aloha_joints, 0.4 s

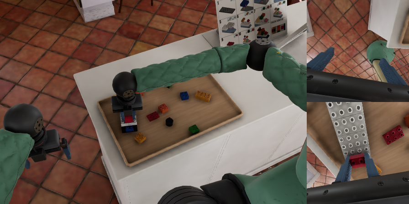R joints 75 2 -92 95 72 -88 100, 607 281 67, 4 0 -100, -11 -99 -1, 31. L joints -53 70 61 137 86 -102 29, 404 559 231, 0 0 -100, 0 -100 0, 110. Torso joints 812. Base. Camera -48 360 1033, 58 -16 -80, -26 -97 1
[-0.933, 1.227, 1.064, 2.383, 1.501, -1.787, 0.514, 1.00, 1.309, 0.032, -1.613, 1.659, 1.259, -1.544, 1.748, 0.28, 0.812, 0.000, 0.000, 0.000]

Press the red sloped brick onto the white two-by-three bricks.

[-0.931, 1.222, 1.073, 2.392, 1.505, -1.796, 0.518, 1.00, 1.316, 0.039, -1.617, 1.678, 1.260, -1.534, 1.761, 0.42, 0.811, 0.000, 0.000, 0.000]
